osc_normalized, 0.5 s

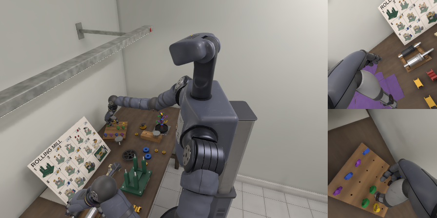R 554 -533 81, -37 -15 -92, 93 0 -37, 15, tips 14 26 124, 16 69 125, 6 43 74, -10 40 66, -21 39 60. L 455 239 289, 0 0 -100, -95 30 0, 96, tips 15 12 123, 21 -106 124, 4 -106 125, -13 -107 122, -28 -104 102. Base. Camera 190 622 981, -1 -84 -55, -100 0 1

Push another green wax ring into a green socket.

[-0.077, -0.037, -0.179, -0.006, 0.003, 0.022, 0.68, 0.000, 0.000, 0.000, 0.000, 0.000, 0.000, 0.000, 0.000, 0.000, 0.000, 0.000, 0.000, 0.000, 0.000, 0.000, 0.000, 0.000, 0.000, 0.000, 0.000, 0.000, -1.00, 0.000, 0.000, 0.000, 0.000, 0.000, 0.000, 0.000, 0.000, 0.000, 0.000, 0.000, 0.000, 0.000, 0.000, 0.000, 0.000, 0.000, 0.000]
